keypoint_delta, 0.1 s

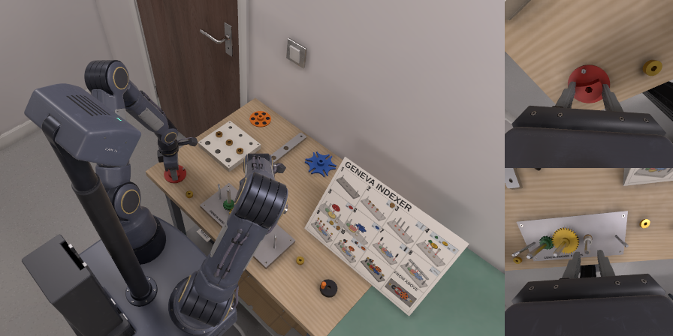R 19 1143 724, 0 100 0, 70 0 -72, 32. L -286 1272 974, 0 100 0, 15 0 -99, 49. Base. Camera 1292, 0 79 61, 100 0 0

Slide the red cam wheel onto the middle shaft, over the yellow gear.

R532466496498501498503501502 L500501500499499510502499490 B500500500
